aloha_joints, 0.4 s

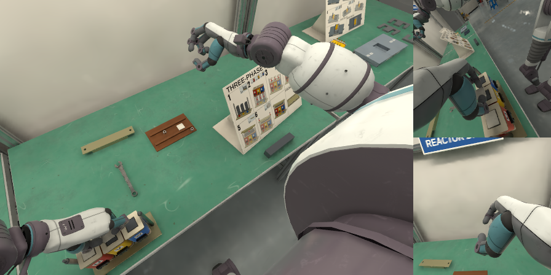R joints 5 59 8 126 50 -37 59, 621 -335 1103, 42 60 -68, 91 -28 31, 17, tips 24 32 133, 26 84 135, 9 54 93. L joints 98 66 -120 138 70 -32 -17, 344 128 907, 1 -1 -100, -3 100 -1, 12, tips 24 -35 133, 26 -79 135, 8 -55 81. Torso joints 536. Base. Camera 126 -40 1500, 45 -32 -83, -58 -82 0
[1.705, 1.152, -2.102, 2.408, 1.229, -0.562, -0.300, 0.10, 0.024, -0.035, 0.133, 0.026, -0.079, 0.135, 0.008, -0.055, 0.081, 0.088, 1.028, 0.131, 2.199, 0.870, -0.639, 1.026, 0.14, 0.024, 0.032, 0.133, 0.026, 0.084, 0.135, 0.009, 0.054, 0.093, 0.536, 0.000, 0.000, 0.000]

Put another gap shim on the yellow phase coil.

[1.701, 1.149, -2.105, 2.402, 1.230, -0.563, -0.304, 0.00, 0.024, -0.038, 0.132, 0.026, -0.075, 0.134, 0.008, -0.055, 0.081, 0.089, 1.028, 0.130, 2.199, 0.870, -0.640, 1.027, 0.15, 0.024, 0.032, 0.133, 0.025, 0.084, 0.135, 0.009, 0.054, 0.093, 0.536, 0.000, 0.000, 0.000]
